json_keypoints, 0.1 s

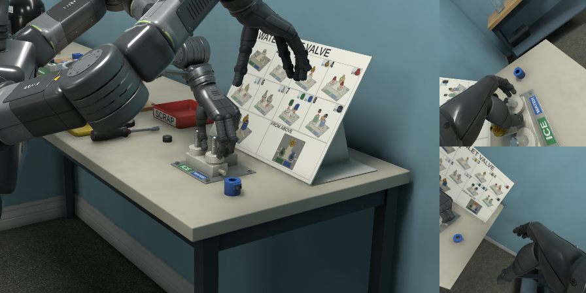R 541 -220 282, 0 0 -100, 92 38 0, 96, tips 15 -12 123, 21 106 124, 4 106 125, -13 107 122, -28 104 102. L 490 51 61, 0 0 -100, -51 86 0, 47, tips 15 -16 125, 24 -78 125, 6 -78 125, -10 -40 66, -21 -39 59. Camera 261 -1452 564, 15 94 -31, 99 -16 1
{"right": {"points": [541.0, -220.7, 401.9, 487.4, -242.5, 281.8, 594.6, -198.2, 281.9], "thumb": [14.9, -12.0, 123.1], "index": [21.1, 105.6, 124.2], "middle": [4.0, 106.3, 125.3], "ring": [-12.5, 106.7, 121.6], "little": [-28.1, 104.4, 102.2]}, "left": {"points": [490.4, 50.8, 181.0, 472.9, 80.1, 61.2, 507.2, 22.2, 60.9], "thumb": [15.4, -15.7, 124.6], "index": [23.5, -77.9, 125.2], "middle": [6.4, -78.1, 125.1], "ring": [-10.0, -40.2, 65.9], "little": [-21.4, -39.2, 59.2]}}

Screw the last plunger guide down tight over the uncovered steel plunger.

{"right": {"points": [540.8, -220.6, 402.2, 487.3, -242.5, 282.1, 594.5, -198.2, 282.3]}, "left": {"points": [490.9, 50.1, 181.4, 466.8, 75.0, 61.6, 513.7, 26.0, 61.2], "thumb": [15.7, -15.4, 124.5], "middle": [6.4, -77.8, 125.0], "ring": [-10.1, -40.0, 65.9], "little": [-20.9, -38.6, 58.5]}}
